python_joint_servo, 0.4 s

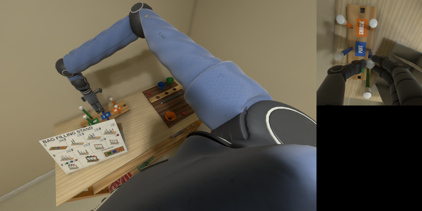R joints 97 8 -114 89 -67 8 -17, 760 101 203, -2 1 -100, -99 -15 1, 12, tips 0 -18 176, 15 15 177, -15 19 178. Torso joints 921. Base. Head -31 53. Camera 123 -42 868, 51 -31 -80, -52 -85 0
arm.servo_j([1.700, 0.137, -1.991, 1.560, -1.163, 0.144, -0.295])
arm.gripper.move(0.012)
arm.move_thumb(0.000, -0.018, 0.176)
arm.move_index(0.015, 0.015, 0.177)
arm.move_middle(-0.015, 0.019, 0.178)
torso.move(0.921)
base.move(0.000, 0.000, 0.000)
head.move(-0.548, 0.923)

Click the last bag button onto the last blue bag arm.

arm.servo_j([1.691, 0.154, -1.991, 1.559, -1.152, 0.150, -0.311])
arm.gripper.move(0.000)
arm.move_thumb(0.000, 0.004, 0.166)
arm.move_index(0.015, 0.000, 0.170)
arm.move_middle(-0.015, -0.004, 0.168)
